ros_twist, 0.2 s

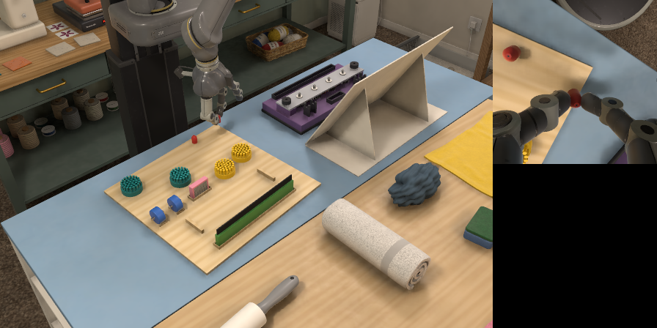R 427 -12 928, -8 12 -99, -56 82 14, 10, tips 0 -17 175, 30 95 176, 0 16 177, -30 96 176. Base. Camera 1562 -632 1808, -65 41 -64, 56 83 -4

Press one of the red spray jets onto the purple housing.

twist: {linear: {x: 0.004, y: 0.222, z: 0.043}, angular: {x: 0.04, y: 0.01, z: -0.16}}
gripper: {position: 0.000}
thumb: {thumb_x: 0.000, thumb_y: 0.000, thumb_z: 0.000}
index: {index_x: 0.000, index_y: 0.000, index_z: 0.000}
middle: {middle_x: 0.000, middle_y: 0.000, middle_z: 0.000}
ring: {ring_x: 0.000, ring_y: 0.000, ring_z: 0.000}
cmd_vel: {linear: {x: 0.000, y: 0.000}, angular: {z: 0.00}}
